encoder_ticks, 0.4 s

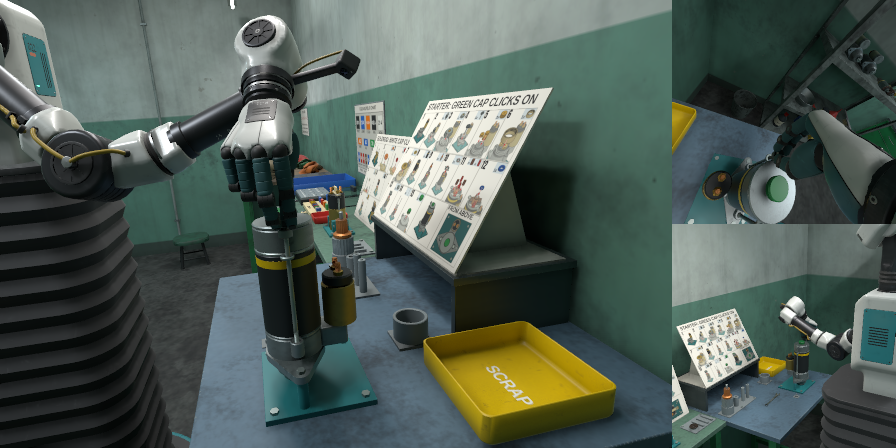R joints 39 20 74 -24 -113 83, 486 -487 251, 3 -2 -100, -27 -96 1, 2, tips 15 37 124, 24 53 125, 6 55 124, -10 40 63, -21 39 57. Torso joints 446. Base. Camera 460 -960 361, 17 95 -25, 98 -20 -7
2487,2274,2895,1769,763,2997,2,15,37,124,24,53,125,6,55,124,-10,40,63,-21,39,57,446,0,0,2048

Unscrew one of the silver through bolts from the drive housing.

2347,2361,3106,1956,897,2714,0,16,48,120,22,48,123,6,51,123,-10,40,59,-21,39,55,446,0,0,2048
